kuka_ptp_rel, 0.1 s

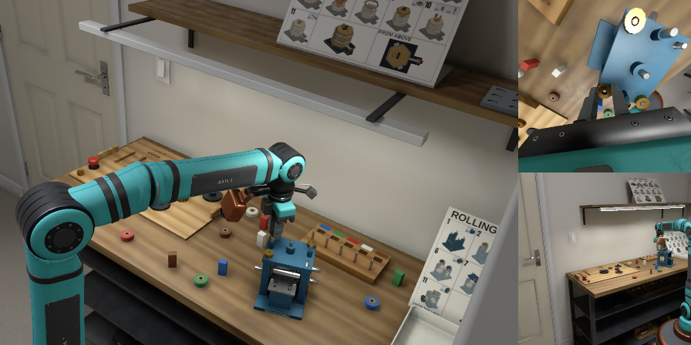R joints 15 -1 98 0 83 -166, 629 -156 168, 0 0 -100, -49 -87 0, 24. Base. Camera -253 -735 1014, 68 51 -53, 64 -77 9

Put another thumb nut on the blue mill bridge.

PTP_REL {A1 0.01, A2 0.01, A3 0.00, A4 0.02, A5 0.02, A6 3.01}
GRIP(0.0)
